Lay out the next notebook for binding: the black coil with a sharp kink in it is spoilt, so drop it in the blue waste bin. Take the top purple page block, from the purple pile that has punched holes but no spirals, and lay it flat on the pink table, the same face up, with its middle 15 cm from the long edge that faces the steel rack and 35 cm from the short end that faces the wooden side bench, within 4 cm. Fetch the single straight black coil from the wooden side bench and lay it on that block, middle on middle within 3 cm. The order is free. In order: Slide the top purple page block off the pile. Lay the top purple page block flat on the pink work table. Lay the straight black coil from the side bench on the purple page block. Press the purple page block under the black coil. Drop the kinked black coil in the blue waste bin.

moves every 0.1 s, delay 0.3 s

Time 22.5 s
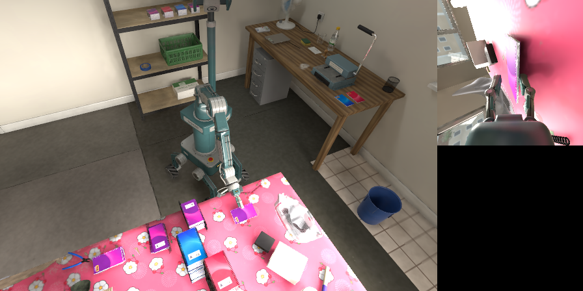C549 R529801399535547419482588543030

R496495511514499507500
R495486510510498510500
R495476510505497512500
R496470512503496514500
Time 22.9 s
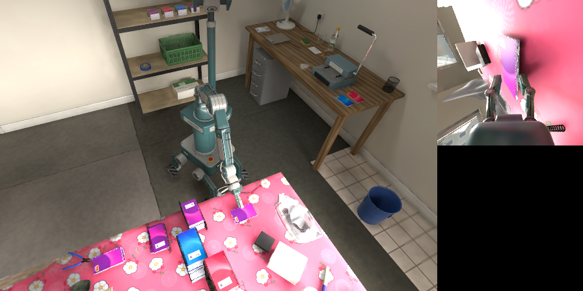C549 R529801401531560427477580556030

R497468514503495515500
R499469516504495516500
R501472520504495516500
R504476522504494516500
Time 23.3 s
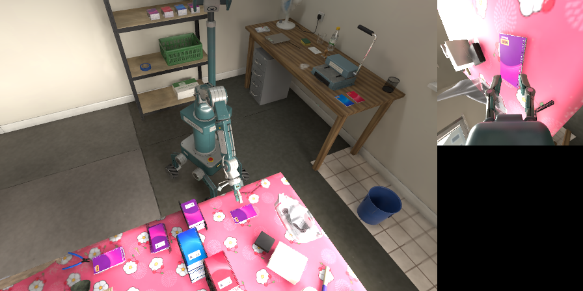C549 R526792405522572435462568562030

R505478523504494516500
R506479524504494515500
R506479524503494515500
R506480524503494516500
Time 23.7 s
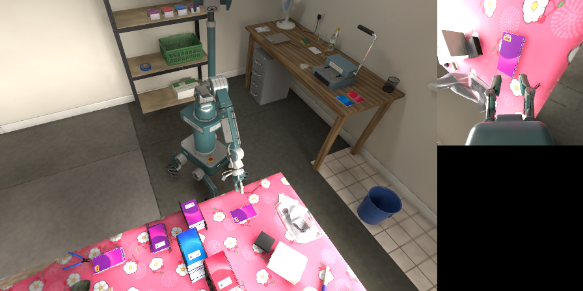C549 R527781413509580440442553562030

R506479523503494516500
R505479523502494516500
R505480523502494516500
R505480523501495516500
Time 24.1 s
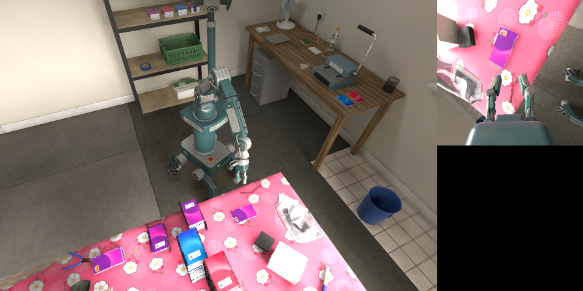C549 R530772423495583445426534558030

R505480523501495516500
R504483518501496513500
R503487513500497509500
R501493507500499505500
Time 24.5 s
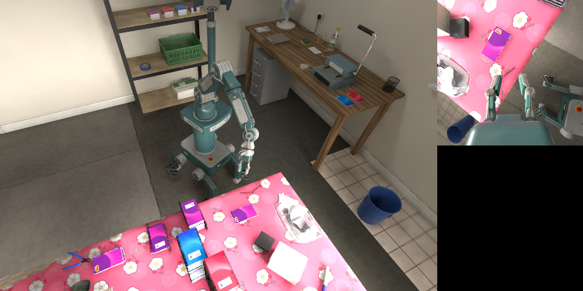C549 R532763433480582446416513552030

hold
hold
hold
hold
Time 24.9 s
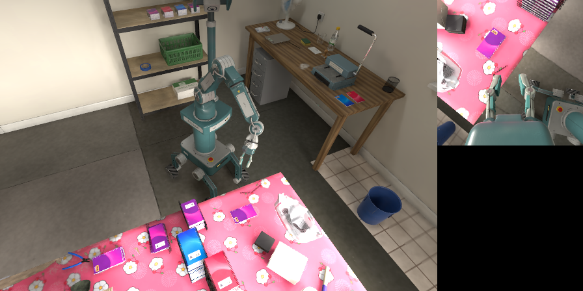C549 R534758439470579446413500549030

R499499500
R498499500
R498499500
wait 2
B500502501
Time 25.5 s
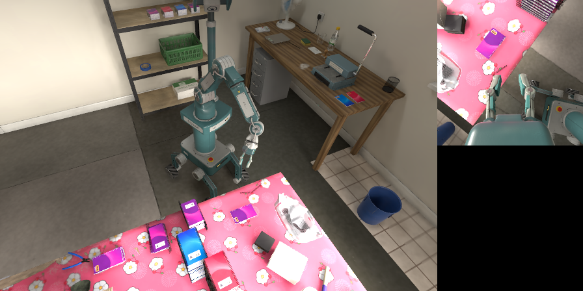C549 R534758439470579446413500549030

B501505505
B503510510
B504516515
B505522521
B506528526
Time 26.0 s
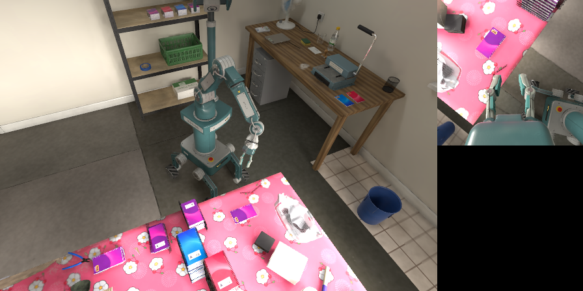C549 R534758439470579446413500549030

B507532530
B508536535
B508541540
B509545544
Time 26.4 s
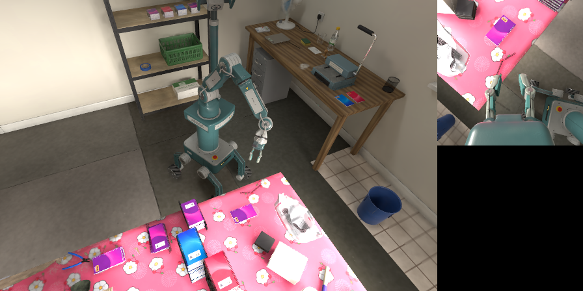C549 R551758448474579444410500543030

B510550549
B511554553
B511558556
B511561559
